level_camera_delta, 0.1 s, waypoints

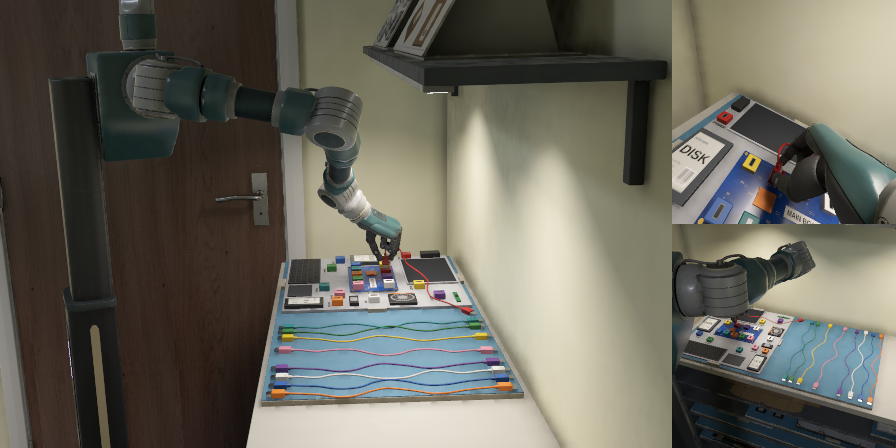R 103 522 1890, 3 96 27, 100 -4 4, 4, tips 16 34 124, 15 60 126, 6 45 63, -10 43 56, -21 42 51. Camera 593, -1 23 97, 100 3 0

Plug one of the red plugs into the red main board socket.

R501502494479498499496t500510497i502488496m500500500r500498500l500500499
